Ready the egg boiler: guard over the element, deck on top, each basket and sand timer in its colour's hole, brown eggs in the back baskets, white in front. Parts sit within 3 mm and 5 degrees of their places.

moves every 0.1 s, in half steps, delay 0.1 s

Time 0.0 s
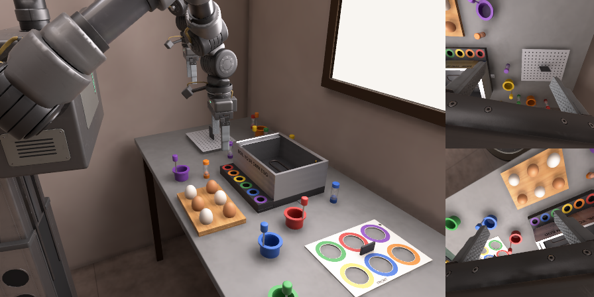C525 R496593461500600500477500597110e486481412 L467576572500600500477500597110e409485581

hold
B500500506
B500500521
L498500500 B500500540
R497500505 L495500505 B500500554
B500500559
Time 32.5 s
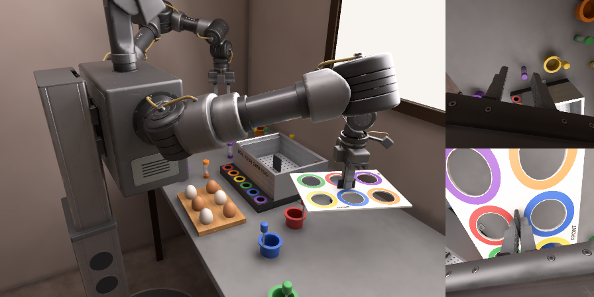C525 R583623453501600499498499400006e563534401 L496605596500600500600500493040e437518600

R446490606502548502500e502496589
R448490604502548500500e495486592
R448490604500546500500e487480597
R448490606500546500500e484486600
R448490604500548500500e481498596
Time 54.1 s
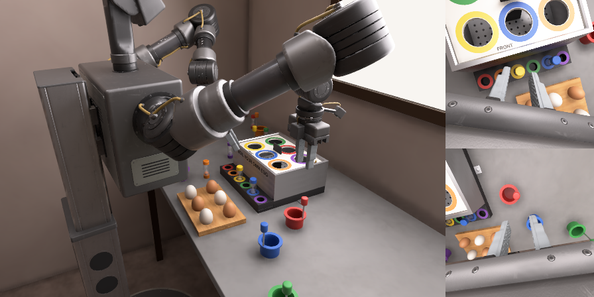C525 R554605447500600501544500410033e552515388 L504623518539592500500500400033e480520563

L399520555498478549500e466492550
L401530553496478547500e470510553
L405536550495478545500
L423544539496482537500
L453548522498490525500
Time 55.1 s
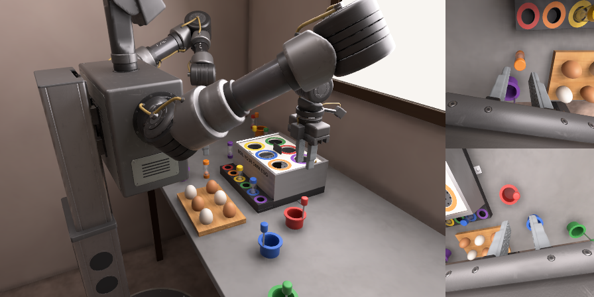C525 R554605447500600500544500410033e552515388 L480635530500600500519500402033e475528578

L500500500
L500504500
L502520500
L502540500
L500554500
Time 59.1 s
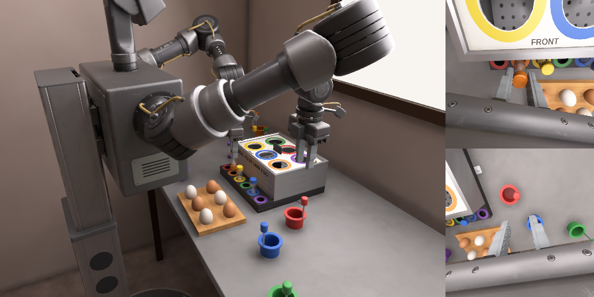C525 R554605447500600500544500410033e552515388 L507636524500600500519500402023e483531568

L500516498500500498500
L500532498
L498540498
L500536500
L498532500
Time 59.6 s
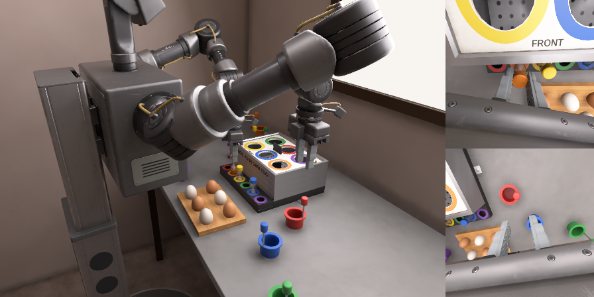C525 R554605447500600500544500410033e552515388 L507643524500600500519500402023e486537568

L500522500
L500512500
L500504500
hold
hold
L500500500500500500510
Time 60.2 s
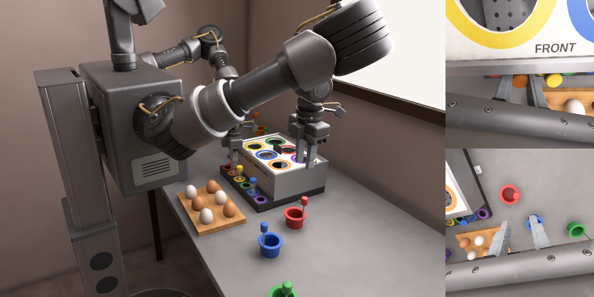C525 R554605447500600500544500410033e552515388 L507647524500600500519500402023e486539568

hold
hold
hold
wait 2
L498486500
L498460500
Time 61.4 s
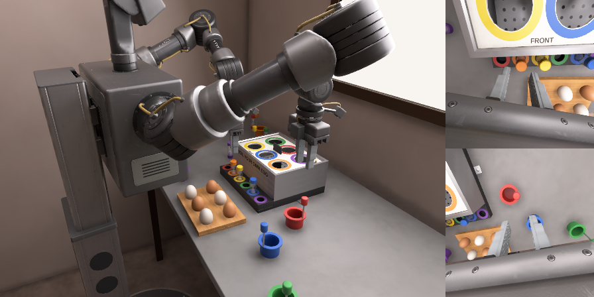C525 R554604446500600501544500410033e552515388 L508627527502600500517500401033e477523571

L547488600500516490500
L550502609500518490500
L550506609500518490500e467512546
L552506607502518488500e470512539
L554506607502520488500e471526545
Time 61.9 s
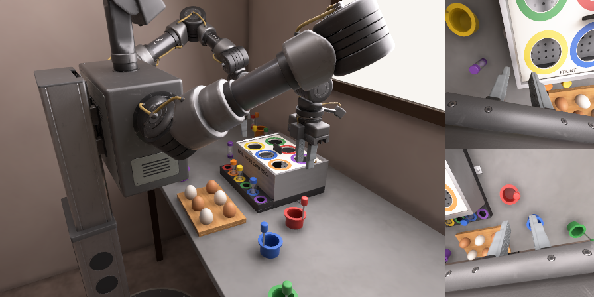C525 R554605447500600500544500410033e552515388 L521625552510600499502499400033e468524583

L552506607500520488500e475540547
L552508611500518488500e478540540
L552508609500518488500e485544533
L552506607498518488500e490542526
L552504605498520488500e499544518
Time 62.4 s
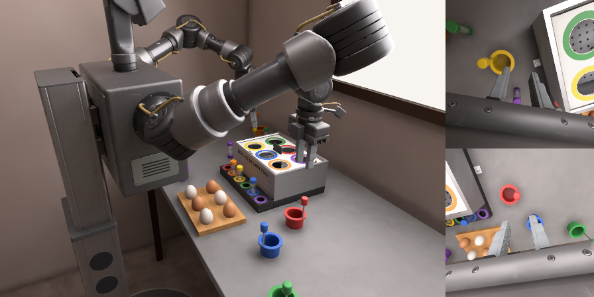C525 R554605447500600500544500410033e552515388 L534626580520598497486499401033e463535593

L552504607498520488500e508542509
L551510603498518488500e520544499
L551516599498516488500e536554486
L539528577501514492500e536560484
L526540548501510494500
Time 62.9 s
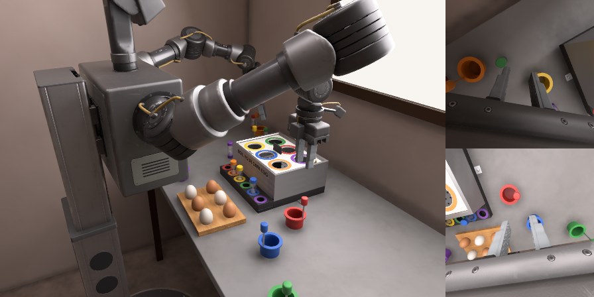C525 R554605447500600500544500410033e552515388 L547630608528595490469499405033e469548591

L513536520
L505520505
hold
hold
hold
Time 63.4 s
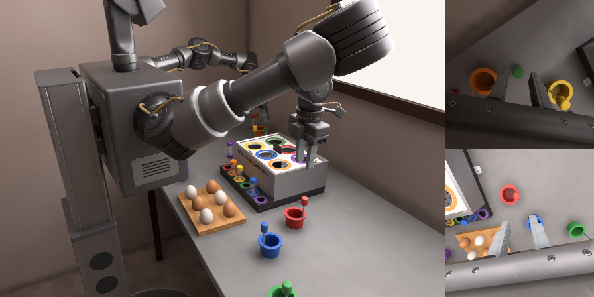C525 R554605447500600500544500410033e552515388 L549635611529595490467500405033e472553590

L500520500
L500540500
L498556498
L500556500
L500548500
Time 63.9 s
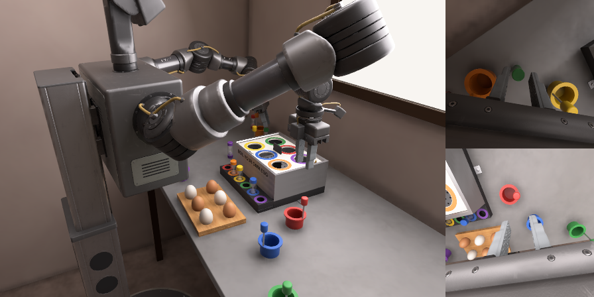C525 R554605447500600500544500410033e552515388 L549645611529595490467500405033e473559590

L500534500
L500516500
hold
hold
L500500500500500500497
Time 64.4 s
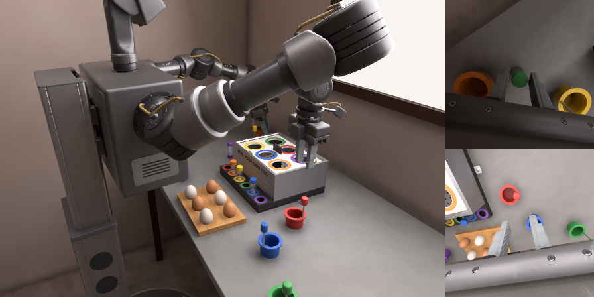C525 R554605447500600500544500410033e552515388 L549649611529595490467500405033e473563589

hold
hold
L500498498500500500497
L500498498500500500497
hold
L500500500500500500497
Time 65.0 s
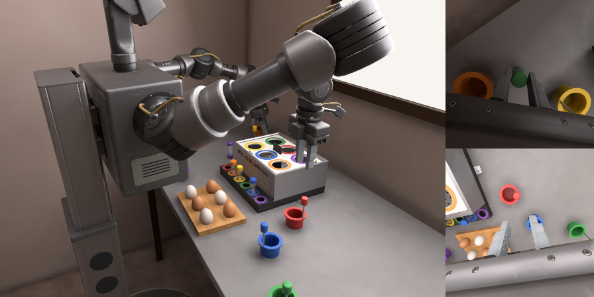C525 R554605447500600500544500410033e552515388 L549649611529595490467500405027e473563589

hold
L500500500500500500497
hold
L498496500500500500497
L498478498
L497454492500500500497
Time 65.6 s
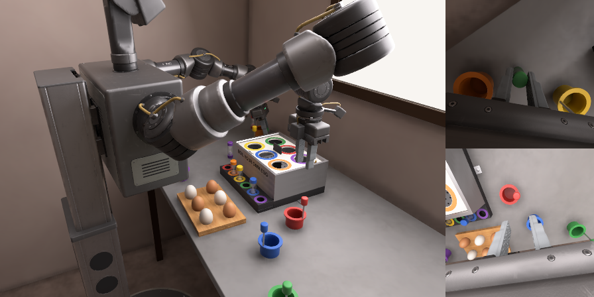C525 R554605447500600500544500410033e552515388 L549648611529595490467500405023e473561590

L491434469
L483426446500498500500
L480430424500496500500
L476438413498496500500
L475444407498496500500
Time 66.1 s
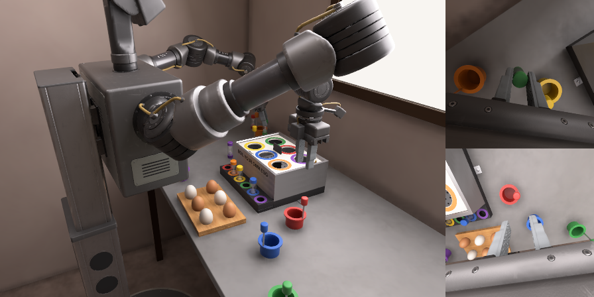C525 R554605447500600500544500410033e552515388 L545633599530595491469500405023e464547596

L474444405500496500500
L474444405500496500500
L472446405498496500500
L472448405498496500500
L472452401498496502500
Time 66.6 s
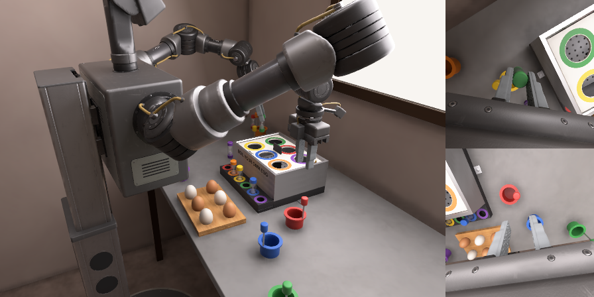C525 R554605447500600500544500410033e552515388 L538617572531595492473500404023e460536596

L473466399500496502500
L473480395500496500500e520472472
L472488391498496500500e525474468
L471492393498494500500
L470494391
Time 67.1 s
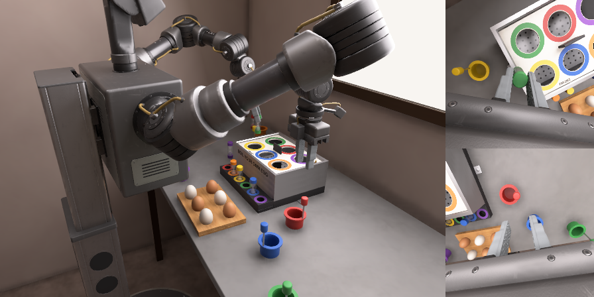C525 R554605447500600500544500410033e552515388 L532612548531595493477500403023e465529589

L470496391500496500500
L471496393500496502500
L470496391498494502500
L471500393498494500500
L471508397500496500500
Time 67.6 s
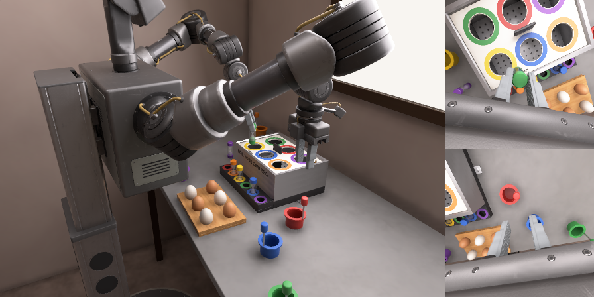C525 R554605447500600500544500410033e552515388 L524611521530595494481500402023e477525573

L476534413500496500500e551504427
L481564432e551530437
L489588455e548558458
L491598471e544574469
L496588487e532568483
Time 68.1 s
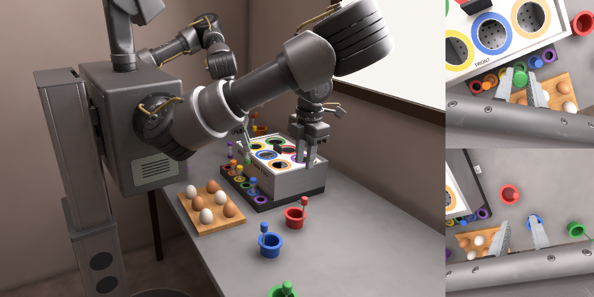C525 R554605447500600500544500410033e552515388 L519627502531595495484500401023e489534559

L497566494
L498534498
L498512498
hold
hold
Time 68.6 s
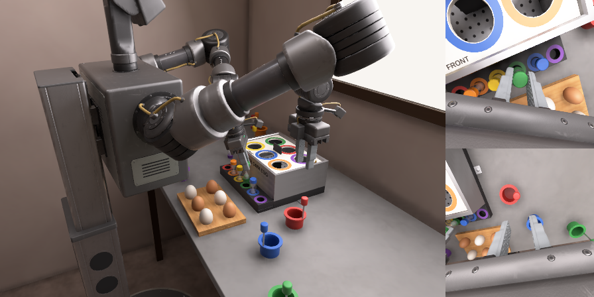C525 R554605447500600500544500410033e552515388 L519636501531595495484500401023e492542558

L500514502500498498500
L500528502501498496500
L500538500
L500536500
L500532500
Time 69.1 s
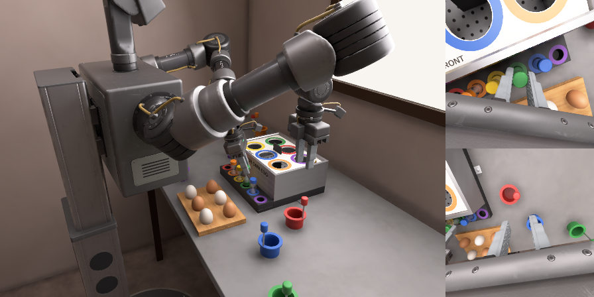C525 R554605447500600500544500410033e552515388 L519643501532595496484501401023e494548557

L500522500
L500512500
L500504500
hold
hold
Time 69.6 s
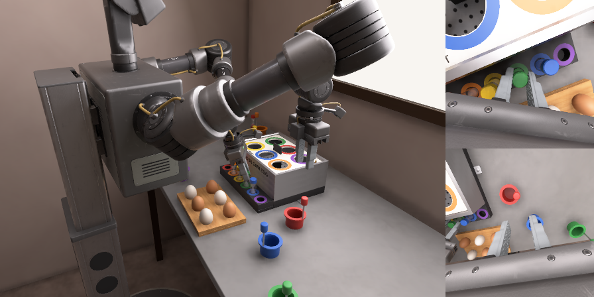C525 R554605447500600500544500410033e552515388 L519646501532594496484501401023e494550557

L498500500500500500510
hold
hold
hold
L500486500
L500460500
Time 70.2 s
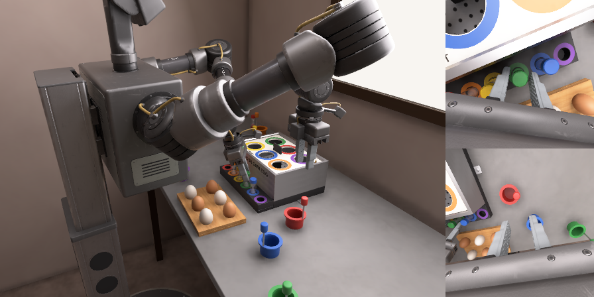C525 R554605447500600500544500410033e552515388 L519646501532595496484501401033e494550557

L500430502
L498406500
L488400504501500504500e472412504
L471412509502498512500e469418507
L442440520502496522500e469440511
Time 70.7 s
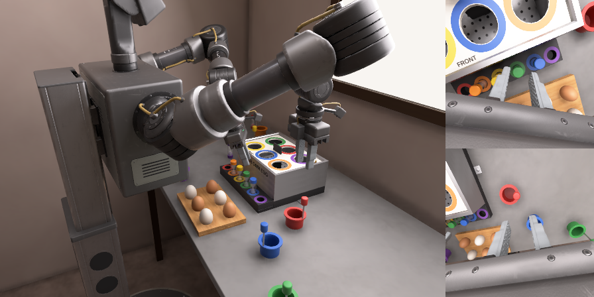C525 R554605447500600500544500410033e552515388 L517626502531595496484501401033e488531558

L409468529503494534500
L386488537505492544500
L379496538506490548500
L377498538504490548500
L376496536504490548500
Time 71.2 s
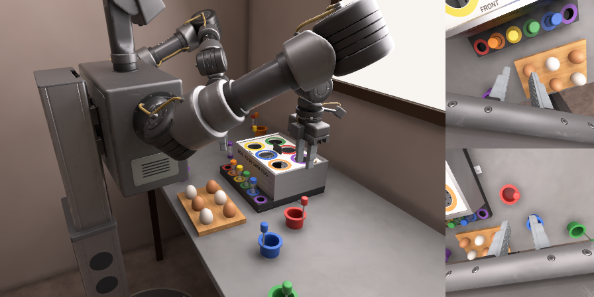C525 R554605447500600500544500410033e552515388 L489619510495600500492500400033e482525565

L376496536504492548500e482504537
L374496537502492548500
L380498536501490546500
L386504533501490544500
L409516527500494536500
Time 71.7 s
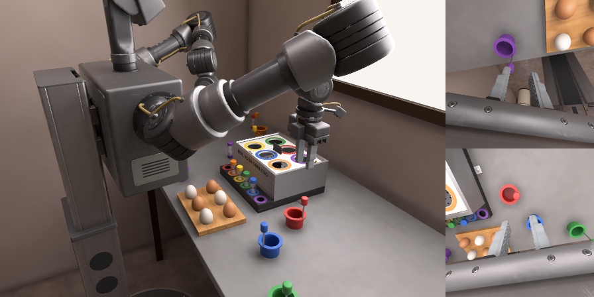C525 R554605447500600501544500410033e552515388 L459619519458591500500500400033e477530576

L442534516500496524500
L471536507500498512500
hold
L498506498500500502500
hold
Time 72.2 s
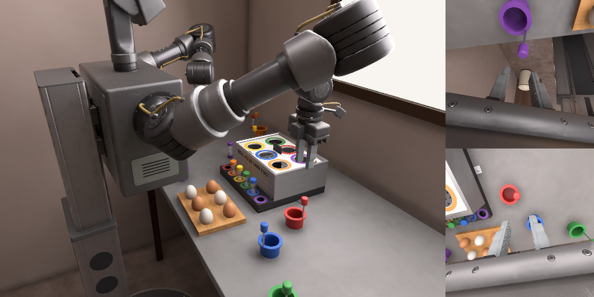C525 R554605447500600500544500410033e552515388 L451624521448585499502500400033e479538578

L498500500
hold
hold
L498522500500500500503
L496544501
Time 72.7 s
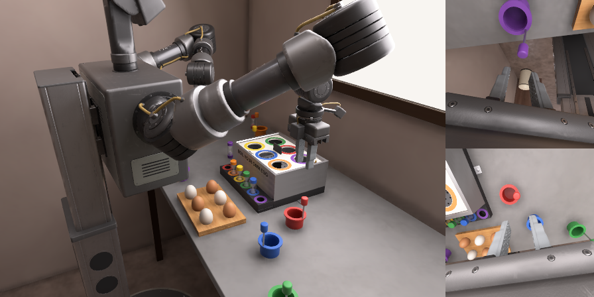C525 R554605447500600500544500410033e552515388 L451626521447585499502500400033e479540578

L496558503e517550495
L498560502e517550493
L500550500
L500538500
L500520500
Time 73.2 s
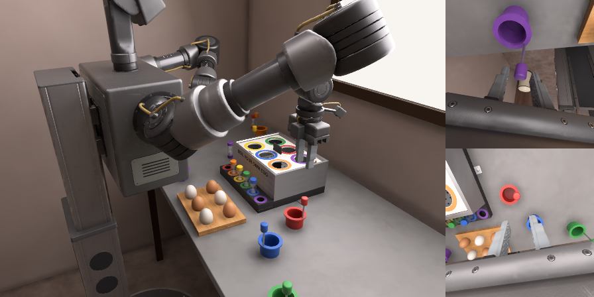C525 R554605447500600500544500410033e552515388 L450639522447585499502500400036e483552577

hold
hold
hold
L500498500500500500494
hold
hold
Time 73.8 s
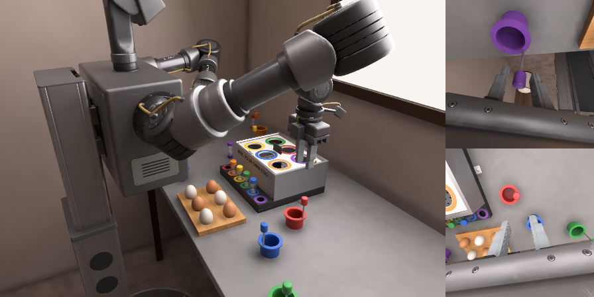C525 R554605447500600500544500410033e552515388 L450640522447585499502500400030e483552577

L500500500500500500494
hold
L500500500500500500494
hold
L500500500500500500494
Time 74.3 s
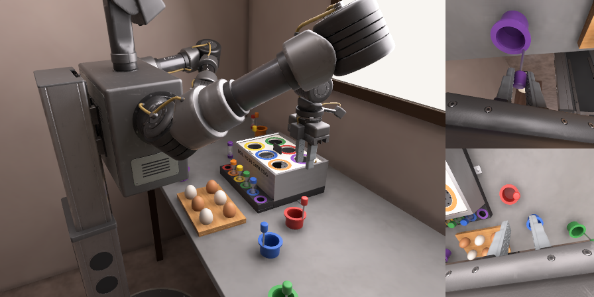C525 R554605447500600500544500410033e552515388 L450640522447585499502500400019e483552577

hold
hold
L500488500
L504466499500498500500
L522444496500486500500
L547434492500470500500
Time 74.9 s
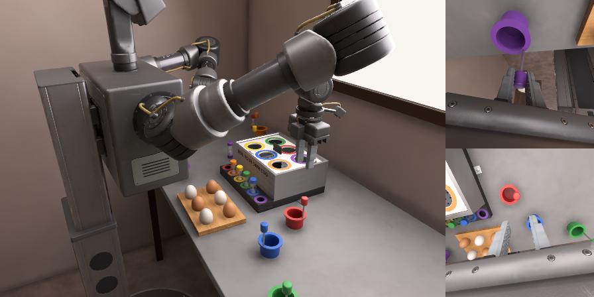C525 R554605447500600500544500410033e552515388 L453632521447585496508500400019e481547579

L573436488500456500500
L593442485500444500500
L603448485498438500500
L605454485498438500500e473482521
L607454485500436500500
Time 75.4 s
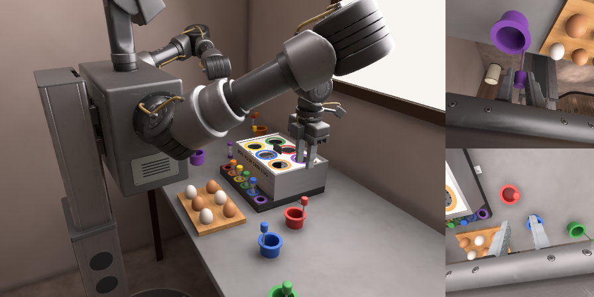C525 R554605447500600500544500410033e552515388 L475619518454585473550500414019e472538586

L607454485502436500500
L609452486500436498500
L609454486500438498500
L612454488500436500500
L612458488500436500500
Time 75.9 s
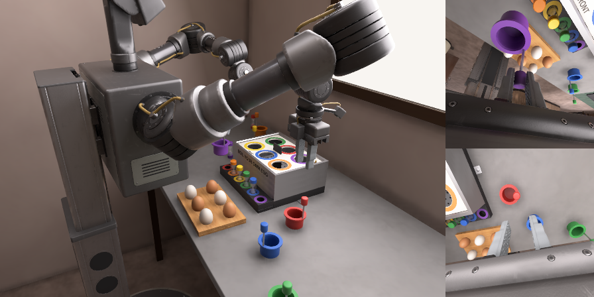C525 R554605447500600500544500410033e552515388 L506606514478585451591501459019e471537587

L613464488500434498500
L617472487500432498500
L620478489500432500500e523504478
L622482490500432500500e528504471
L622484492502432498500e531502465
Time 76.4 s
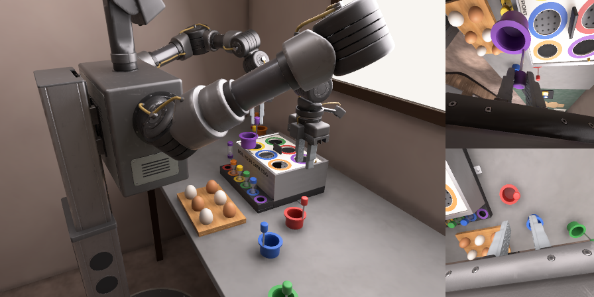C525 R554605447500600500544500410033e552515388 L534599512506584447599501512019e475538582

L620488493502432498500e534504460
L620490493502430498500
L623492494500430498500
L619502495500432498500
L607512497502438498500
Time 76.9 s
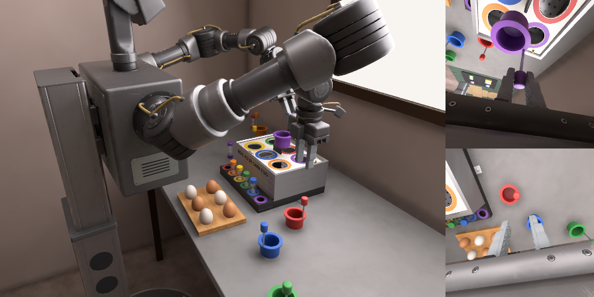C525 R554605447500600500544500410033e552515388 L567597511537584461571501570019e486539569

L583526497502450500500
L550538498502470500500
L522538498502486498500
L506524501
hold
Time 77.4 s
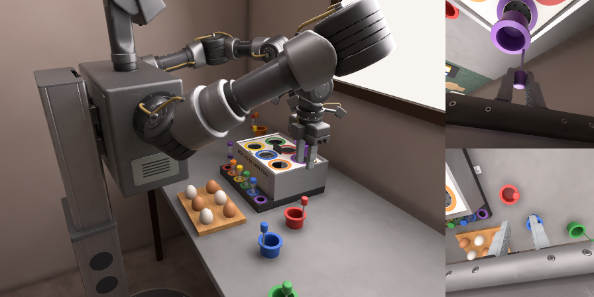C525 R554605447500600500544500410033e552515388 L577604511544584470556500583019e491544560

hold
hold
hold
hold
L498516500
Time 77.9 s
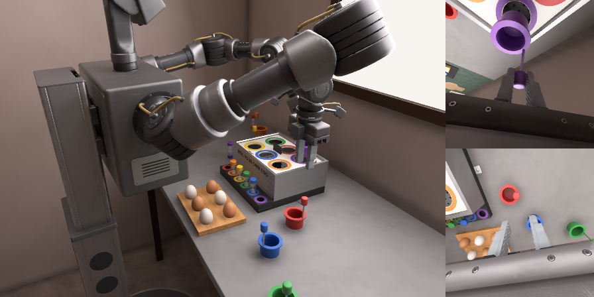C525 R554605447500600500544500410033e552515388 L577604511544585470556500583019e491545560

L498530500500498502500
L498542500
L500540500
L500542500e499520506
L500538500
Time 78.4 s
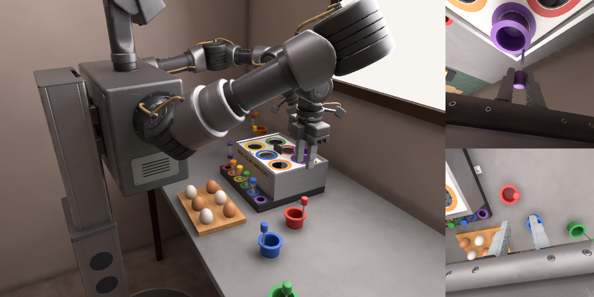C525 R554605447500600500544500410033e552515388 L577614511544585471555500583019e492550561

L498532500
L498522500
L498512500
hold
hold
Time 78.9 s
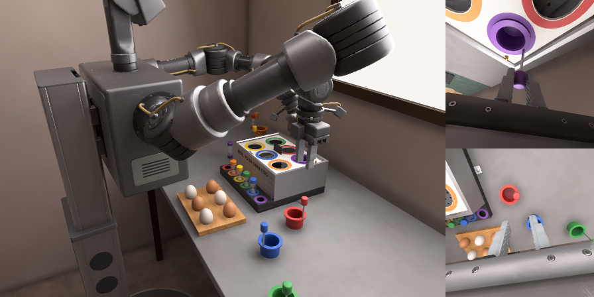C525 R554605447500600500544500410033e552515388 L576619511544585471555500583019e492553561

L500500500500500500517
hold
hold
hold
L500486500
L500462500
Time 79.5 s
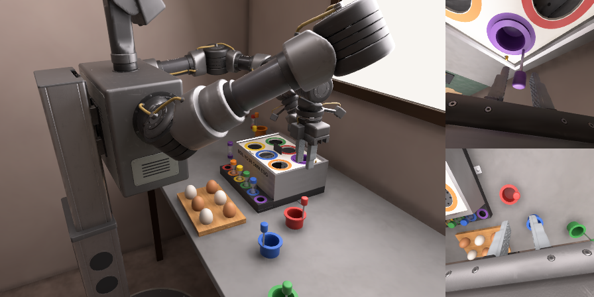C525 R554605447500600500544500410033e552515388 L576619511544585471555500583036e492553561

L497438507
L489428518502500502500
L476442542505500507500
L459474573508500513500
L449504597511500516500e469476546
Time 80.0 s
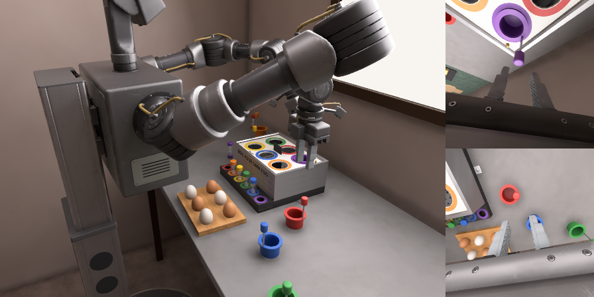C525 R554605446500600501544500410033e552515388 L572605519540588473555500583036e489543565

L443518609511500518500e466480550
L441520611511500518500
L441520611513500518500
L441520609513500518500
L440520607513500518500
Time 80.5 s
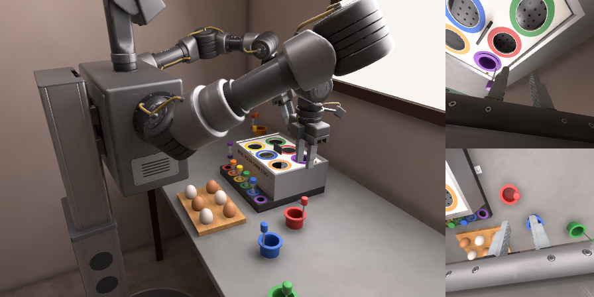C525 R554605447500600501544500410033e552515388 L557610547526595483555500583036e481540577

L441518609511500518500e472478527
L443518609511500518500e475472518
L441518611513500518500
L440518607513500518500e480484515
L442522605513500518500e487484508
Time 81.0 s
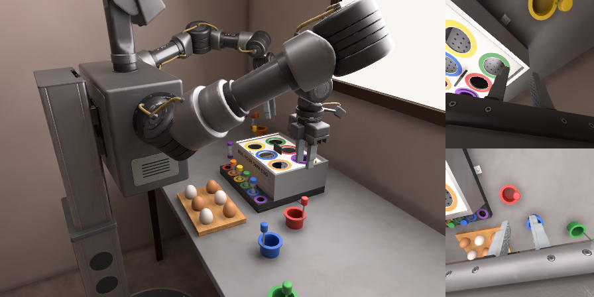C525 R554604447500600500544500410033e552515388 L542615575511599493555500583036e474535583

L446526602513500518500e491496508
L455536582510500515500e497512509
L472546553506500509500
L486542525
L495522507502500502500
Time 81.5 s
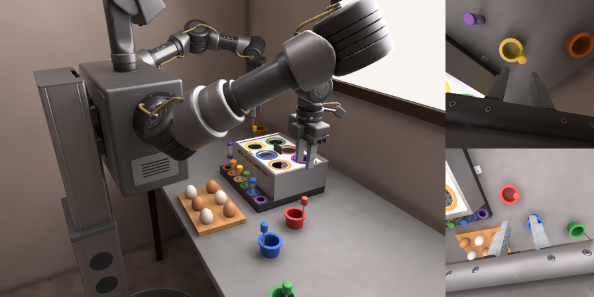C525 R554605447500600500544500410033e552515388 L532623592500600499555501583036e473538586

hold
hold
hold
L502522500
L502544500
